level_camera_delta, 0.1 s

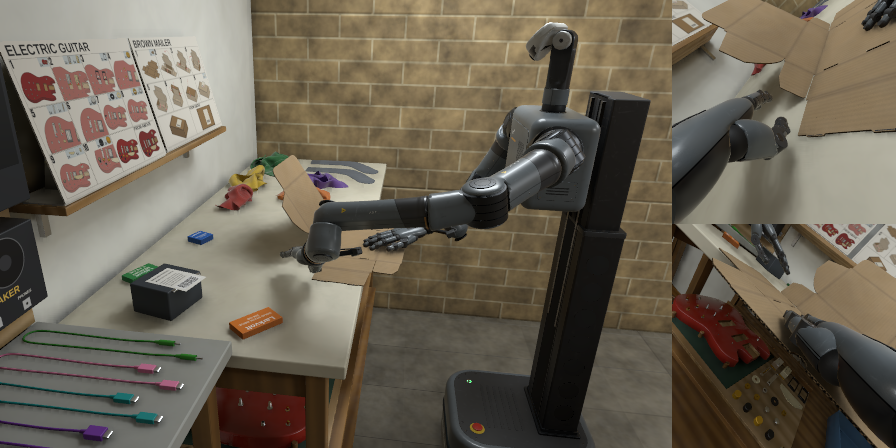R 194 671 1407, -35 93 -9, -90 -36 -22, 29, tips 57 103 74, 33 143 96, 6 153 100, -22 144 97. L -63 608 1143, -9 98 19, 39 21 -89, 51, tips 36 -80 100, 33 -142 97, 6 -153 101, -22 -145 96. Base. Camera 1465, 1 37 93, 100 -2 0

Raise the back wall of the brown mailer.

R514513501501500493485t500500500i499494507m500489512r501492508 L498501500500500500501t500500500i500499500m500499500r500498496 B509500500
